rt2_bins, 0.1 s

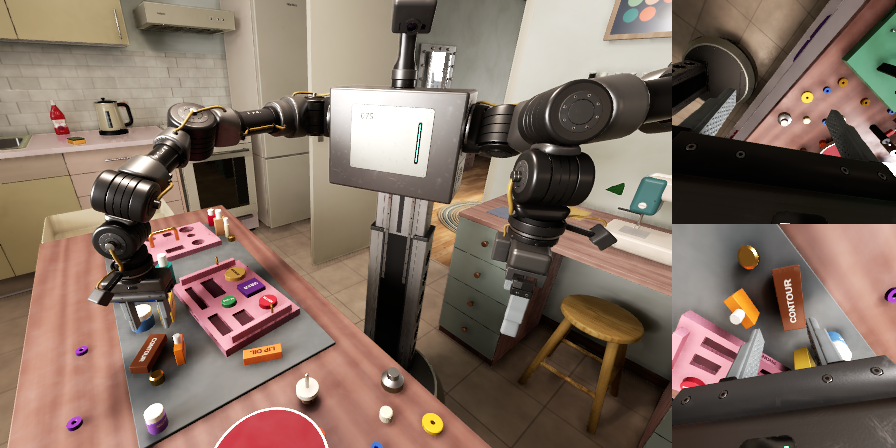R 658 -314 931, -1 0 -100, 55 -83 -1, 52. L 451 330 1082, 0 0 -100, 100 0 0, 110. Base. Camera 947 266 1413, -80 -41 -43, -46 89 2

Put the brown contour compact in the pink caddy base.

0 131 128 121 127 128 126 133 128 128 128 128 128 128 0 128 128 128
